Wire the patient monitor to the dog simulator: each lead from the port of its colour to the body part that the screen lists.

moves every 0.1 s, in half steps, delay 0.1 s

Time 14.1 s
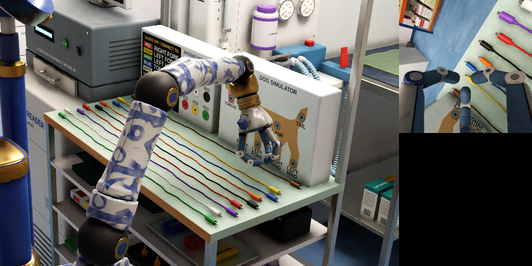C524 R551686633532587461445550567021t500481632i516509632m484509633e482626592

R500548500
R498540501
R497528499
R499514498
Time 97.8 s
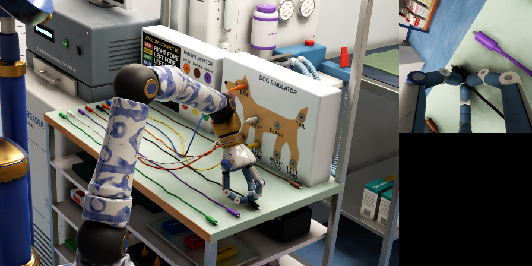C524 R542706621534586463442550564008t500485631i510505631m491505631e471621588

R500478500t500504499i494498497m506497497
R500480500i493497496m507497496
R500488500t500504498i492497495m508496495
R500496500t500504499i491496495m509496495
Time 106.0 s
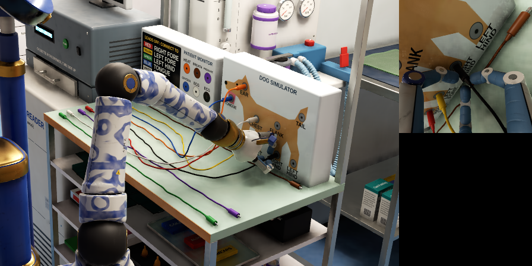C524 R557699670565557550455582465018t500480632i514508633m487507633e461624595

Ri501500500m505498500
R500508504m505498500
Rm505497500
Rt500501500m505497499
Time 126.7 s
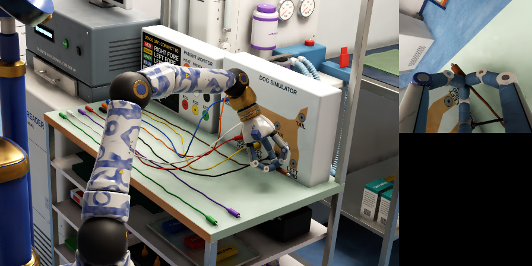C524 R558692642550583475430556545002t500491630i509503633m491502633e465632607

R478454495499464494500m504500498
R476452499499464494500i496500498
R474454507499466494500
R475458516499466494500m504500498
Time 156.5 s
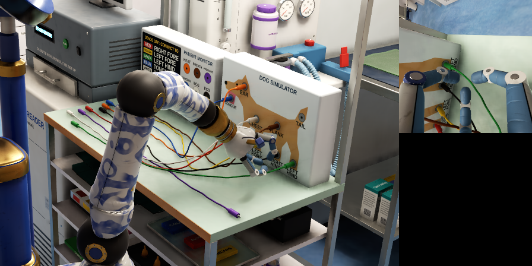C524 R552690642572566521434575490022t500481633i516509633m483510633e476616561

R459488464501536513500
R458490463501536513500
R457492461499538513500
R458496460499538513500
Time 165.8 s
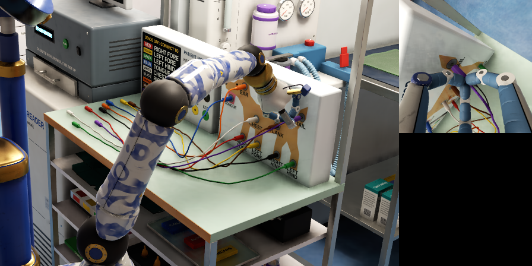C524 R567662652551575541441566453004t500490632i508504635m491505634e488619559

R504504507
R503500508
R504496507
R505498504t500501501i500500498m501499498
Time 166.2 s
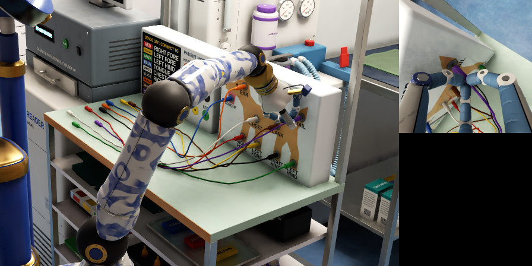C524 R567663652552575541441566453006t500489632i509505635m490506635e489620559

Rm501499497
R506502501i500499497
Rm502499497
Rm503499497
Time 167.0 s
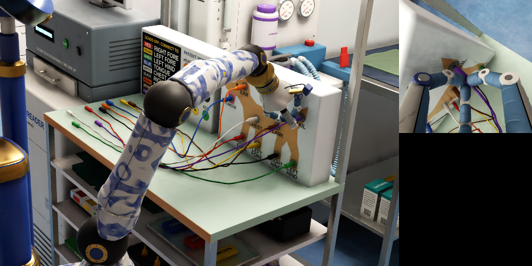C524 R568662653552575541441566453007t500490633i510506632m489506633e490620560

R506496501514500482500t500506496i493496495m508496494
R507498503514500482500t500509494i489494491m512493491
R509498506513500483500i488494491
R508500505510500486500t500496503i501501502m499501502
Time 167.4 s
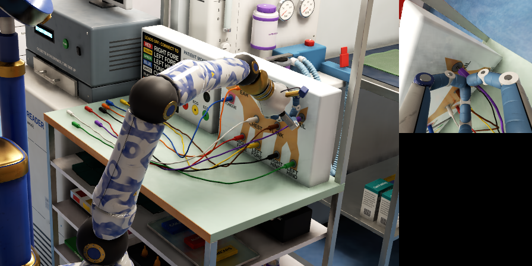C524 R569661653561564547450577460000t500494630i508504630m493504630e482617558

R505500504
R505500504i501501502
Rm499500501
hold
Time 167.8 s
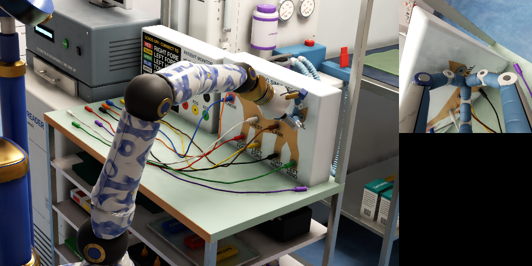C524 R571661654564558550455582464003t500491632i508505632m492505632e480617559

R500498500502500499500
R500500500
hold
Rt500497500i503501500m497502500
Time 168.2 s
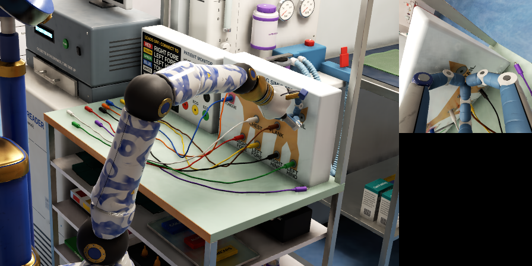C524 R571661654565557550455582464004t500490633i508505632m492505633e480617559

Rt500491500i507504500m493504500
Ri508505500m492505500
hold
Rm497502500
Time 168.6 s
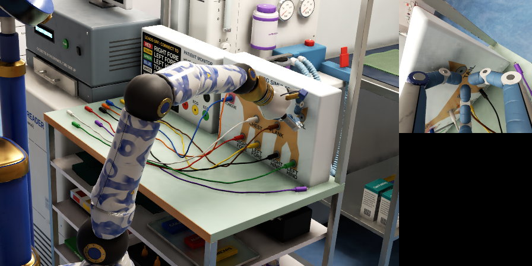C524 R571661654565557550455582464016t500483633i513508632m487508632e480617559

hold
hold
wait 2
R494500494498500501500
R486500490498500504500
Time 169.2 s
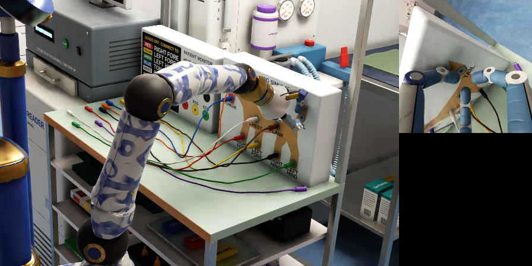C524 R571661654565557550455582464022t500481633i517510632m484510632e480617559

R482500486498502504500
R482502483496502505500
R482500486496500505500
R485500488498500504500
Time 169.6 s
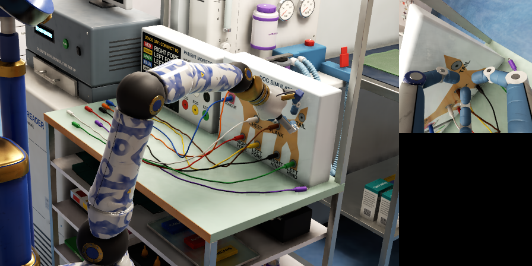C524 R567662651564560549453580463022t500481633i517510632m484510632e476616558

R491500494
hold
hold
R496500490497504502500
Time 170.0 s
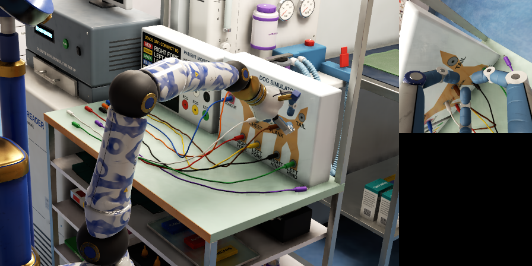C524 R565662650563561548452579462022t500481633i517510632m484510632e473615558

R492504479492508503500
R490512469486514504500
R492522460479518508500
R504538457478522509500
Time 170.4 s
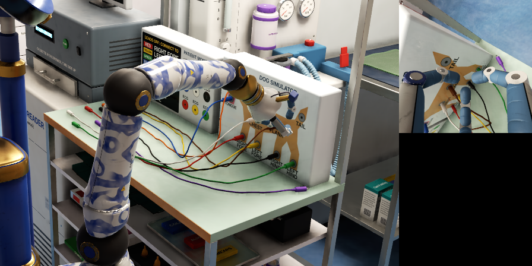C524 R563663646564565541448576461022t500481633i517510632m484510632e470615559

R515552460476524508500
R523560469475524509500e571516508
R527564479475524509500
R529568489475522509500
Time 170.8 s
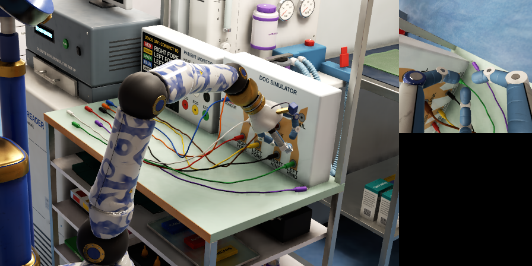C524 R565673637564574520437566459022t500481633i517510632m484510632e479617559

R530566495475522509500e602548531
R524560501476522508500e599556537
R520552506478520507500e581556543
R513540506484516505500e555544539
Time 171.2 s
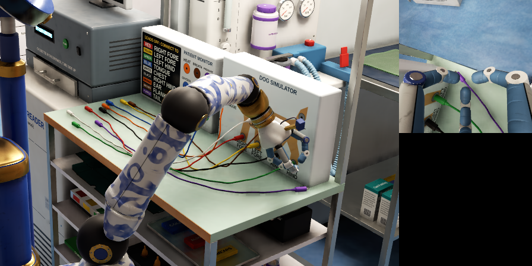C524 R571687634560580495426553459022t500481633i517510632m484510632e501626566

R509528504490510504500e533530526
R504514502496504500500e516516514
hold
hold
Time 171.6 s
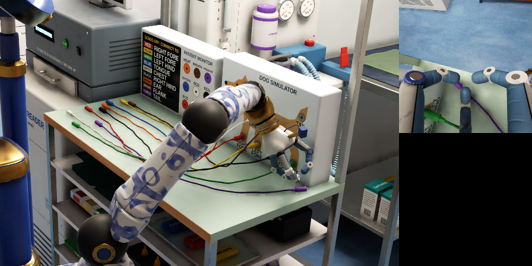C524 R574696635556581480420546462022t500481633i517510632m484510632e509633572

R500498500500500500500
hold
hold
Re487490506
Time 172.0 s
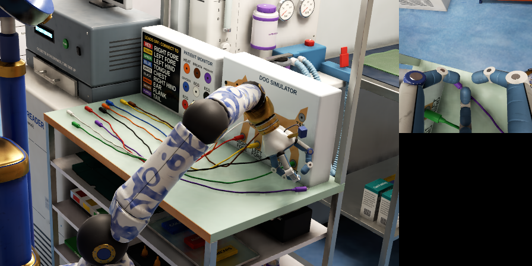C524 R574696635556581480420546462022t500481633i517510632m484510632e509634572

Re474482514
R499498498e468482517
Re470484516
hold
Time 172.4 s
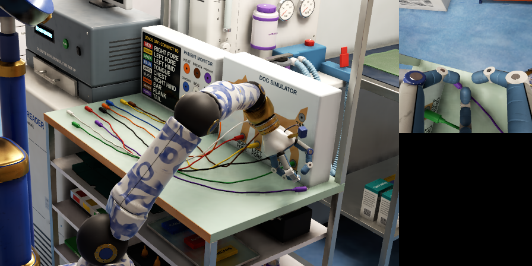C524 R574696635556580480420546462022t500481633i517510632m484510632e505631575

hold
hold
R501510497
R500522496
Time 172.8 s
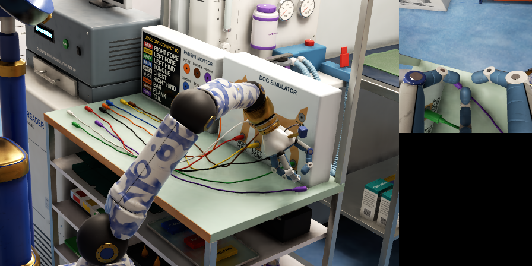C524 R574696635556581480420546462022t500481633i517510632m484510632e503630576

R501534494e517510494
R501538494e525516491
R502534496500502500500e523516495
R499524498e517512497
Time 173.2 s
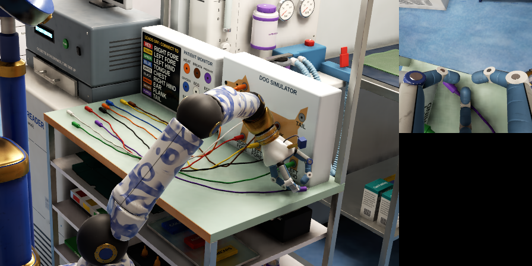C524 R574703633556580480420546462022t500481633i517510632m484510632e506632574

R490514495e508502490
R481504488e499496484
R476502484e499494479
R475502483m499503502e501496478
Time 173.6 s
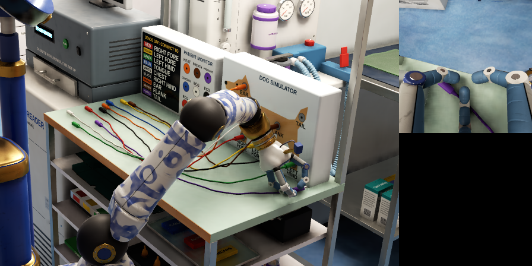C524 R572705632556580480420546463021t500481633i517510632m485507631e508632572

R475502483m498504502e502496477
R473502484e496492482
R472502482m498505502
R472502482
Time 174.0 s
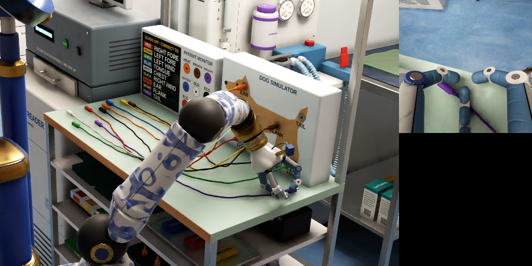C524 R566705628556580480420547463021t500481633i517510632m485507632e507631567

R472502482m497506502
R475502483m497506503
R476502484
R479502485m497506503
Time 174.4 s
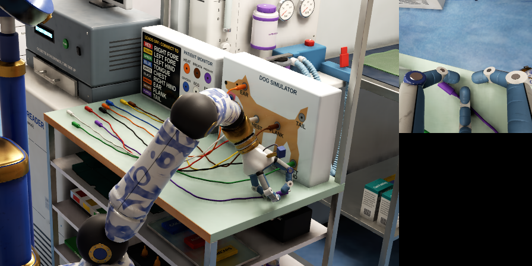C524 R561705625556580480420547463022t500481633i517510632m484508632e503627564

R486492490
R493482497
R498486501m498504501
Rm500499499
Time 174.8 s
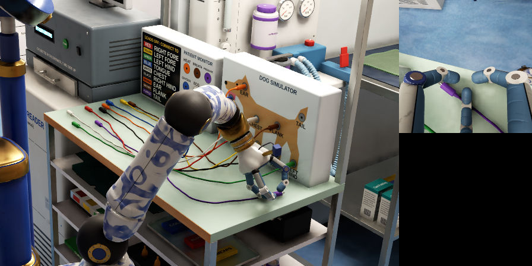C524 R558703624556580480420546463025t500481633i517510632m482513635e500625563

Rm501497498
Rm502496498
hold
hold
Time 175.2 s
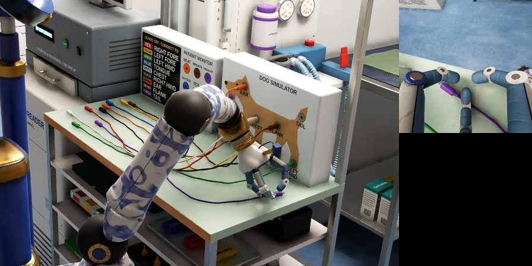C524 R558703624556580480420546463023t500481633i517510632m483511633e500625563

hold
hold
R500494500503498501500
R498488501508494502500
R496486505516490507500
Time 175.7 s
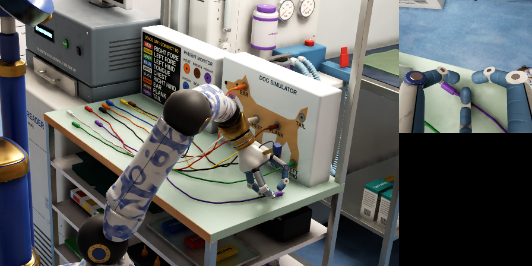C524 R558702624556581482420547462022t500481633i517510632m484510633e500625562

R495488510522488510500
R492490517525484510500e473486465
R488494522527484509500e479490466
R488496522527484509500e489496464
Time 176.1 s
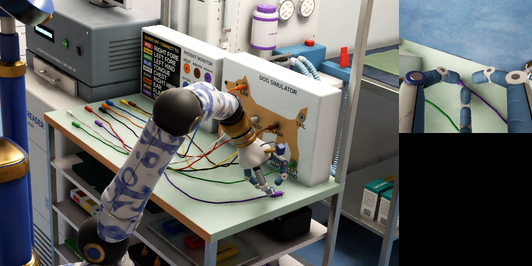C524 R556700627551586501421548462022t500481633i517510632m484510633e495622555

R492500517524486508500
R492500514519490507500
R493500511512492504500
hold
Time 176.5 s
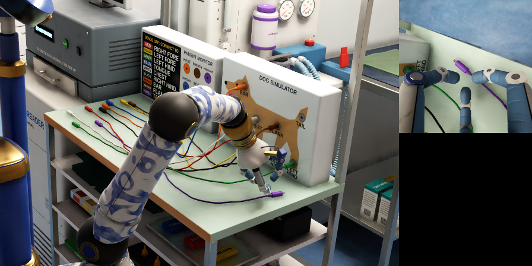C524 R554699632546587520422550463022t500481633i517510632m484510633e493622548

R501500502
R501500502501500502500
R500500500
hold
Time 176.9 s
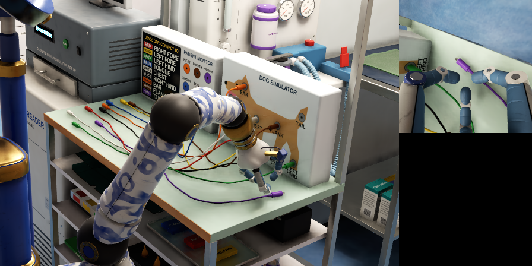C524 R554699632545587522422550463022t500481633i517510632m484510633e494622547

R501500502
R509508504
R518516506
R520530506
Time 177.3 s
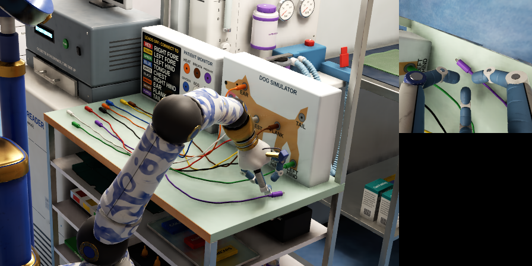C524 R555700633545587522422550463022t500481633i517510632m484510633e495623547

R517540504
R509536504
R503524501
R500512500
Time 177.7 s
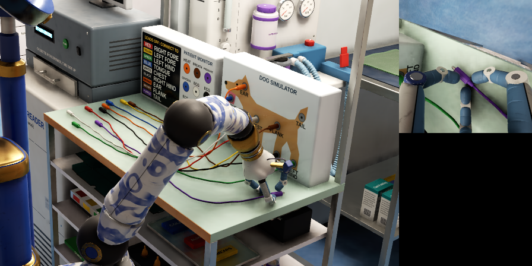C524 R558708634545587521422550463022t500481633i517510632m484510632e500625550

Rt500502500i498499501m502499501
R500506500t500504500i496498501m504499501
R499508498m504498501
Rt500504500i496498500m504498500
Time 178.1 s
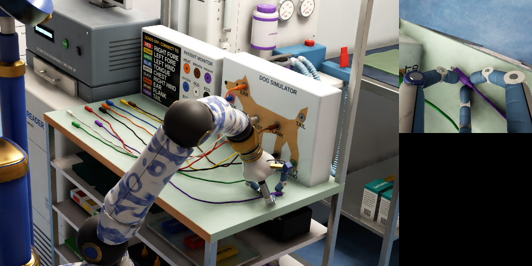C524 R558708634545586522422550463018t500481632i514508632m486508632e501625550

Rt500499500i495498500m504498500
R497508499t500502499i497499498m503499498
Rt500503498i496498497m504498497
Rt500505498i498499497m503499497
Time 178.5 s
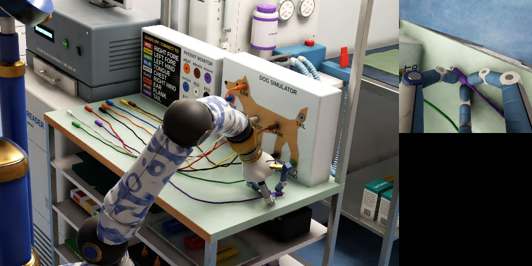C524 R558709634545586522422550463014t500480632i511506632m489505632e500625550

R497506499t500504499m502500498
R499504498
R499502498
R497500499t500503500i496499498m503499498
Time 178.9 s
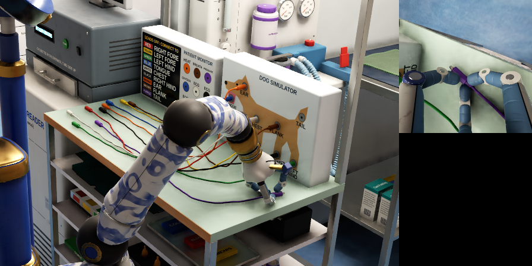C524 R558709633545586522422550463012t500482631i511506631m490505631e500625550

R497496499t500504500m504498498
R500492500t500503500i495498498m504498498
R502486499t500503499i494497497m506497497
R500482500t500504498i493497496m507497496
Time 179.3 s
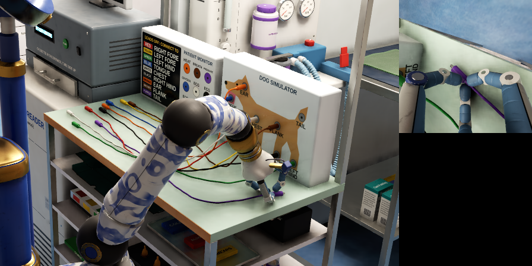C524 R558707633545587522422550463008t500485631i510505631m491505631e500625549

R500478500t500504499i493497496m507497496
R500478500t500504499i492496495m508496495
R500480500t500504499i491496494m509496494
R501488502i490496494m510496494
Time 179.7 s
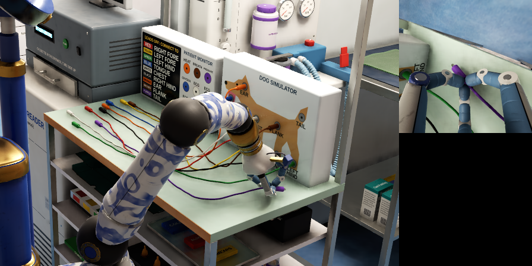C524 R558703633545587522422550463004t500490629i509503631m491503631e499624548

R500496500t500503499i489496493m511496493
Rt500503499i488496492m512496492
Rt500504499i487495491m513495491
R500498500t500505498i486495490m514495490
R496488498501500497500t500504499i488496492m512496492
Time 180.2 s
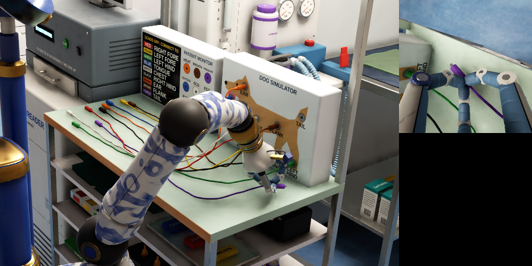C524 R558702633545587522422550463002t500491628i509502632m491502632e498624548

R491476494502498496500t500503500i489497493m511497493
R485462491502494496500t500502500i490497494m510497494
R481450488503492493500t500501501i491498495m509498495
R476434489505490492500t500500501i493498496m507498496
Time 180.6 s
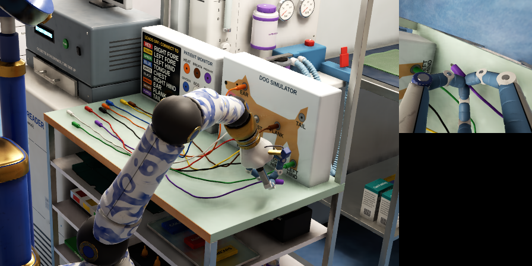C524 R556697632547585524424552462002t500492629i509503633m492502633e494622546

R474420493506490491500
R474412500506490491500t500499501i494499497m506499497
R479408511506490491500
R493408526506490491500t500499501i495500497m505500497
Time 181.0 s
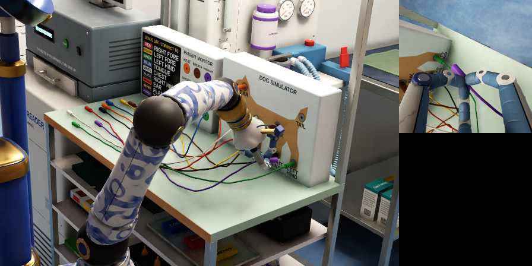C524 R551682631550581530430558459002t500491630i509503633m492502633e486620537

R508416540506490491500t500499501i496500498m505500498
R530444552505490490500m504500498
R550476558505490490500t500499501
R554496553505492492500t500499501e537510540
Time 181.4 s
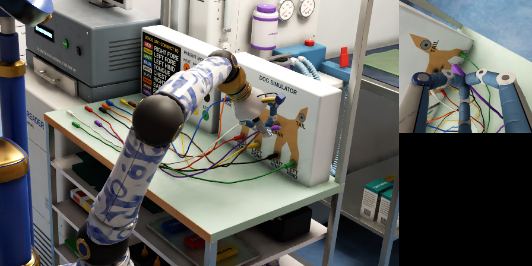C524 R552662639553576538438565456003t500490631i509503633m492503633e487620540

R549506540506492494500e540514527
R537508529t500499501i497500498e531512519
R526508519502498496500
R514506510
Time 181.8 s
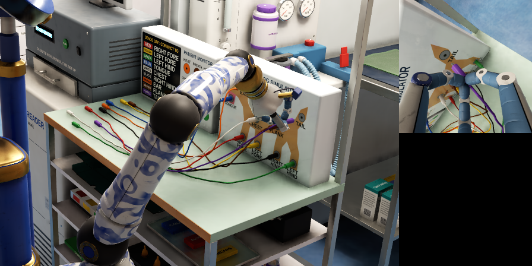C524 R562663648554573543443569455003t500490631i509503634m492503633e495622548

Rm503500499
R500498500
hold
hold
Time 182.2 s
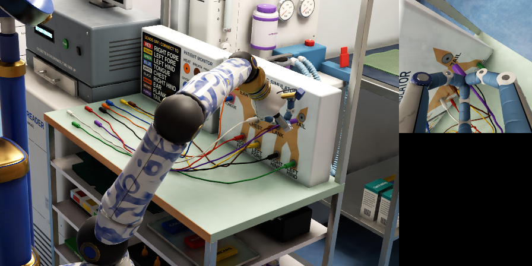C524 R564663650554572543444570455003t500490632i509503634m491503634e496623549

R504498500
R508494502502498499500
R510494505
R509496506502498499500
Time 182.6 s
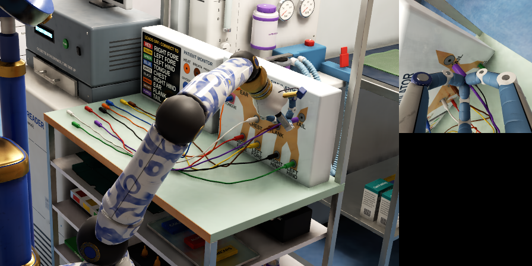C524 R565662650554571544445570455004t500490632i509503634m491503634e496623549

R507498507
R508498505
R507500503
R505500504
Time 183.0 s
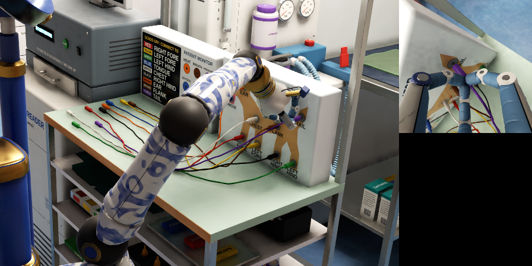C524 R567662651554571545445570455004t500490632i509504634m492503634e498624549

R507500503
R508502502m503499498
R507504503
R504504507
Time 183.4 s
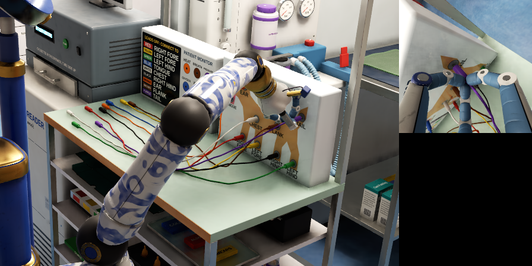C524 R568662651554571545445570455004t500490631i509505634m491504634e499625550

R504500507
R504496507
R506498506
R507500503i497497499
